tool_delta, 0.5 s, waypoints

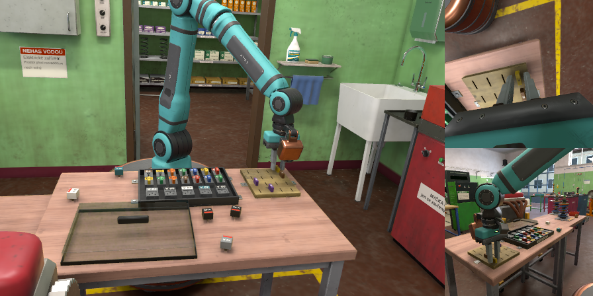R 222 499 1160, 0 100 0, 98 0 20, 22. Camera 532, 2 36 93, 100 -7 0

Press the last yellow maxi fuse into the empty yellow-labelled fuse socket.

R500500498500500500478
